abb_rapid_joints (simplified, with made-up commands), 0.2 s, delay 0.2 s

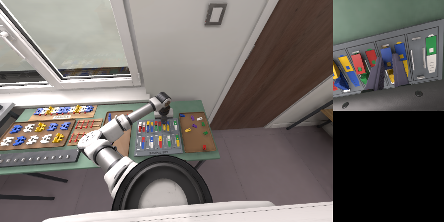R joints -59 67 99 112 115 91 -55, 673 -15 35, 1 0 -100, 0 -100 0, 16. Torso joints 636. Base. Camera 244 -5 720, 61 -4 -79, -6 -100 0
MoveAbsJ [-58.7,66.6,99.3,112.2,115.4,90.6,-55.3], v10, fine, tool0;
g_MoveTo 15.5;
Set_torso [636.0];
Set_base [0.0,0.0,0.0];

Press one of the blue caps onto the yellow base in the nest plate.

MoveAbsJ [-58.8,66.3,100.0,111.7,116.0,89.9,-55.0], v20, fine, tool0;
g_MoveTo 25.6;
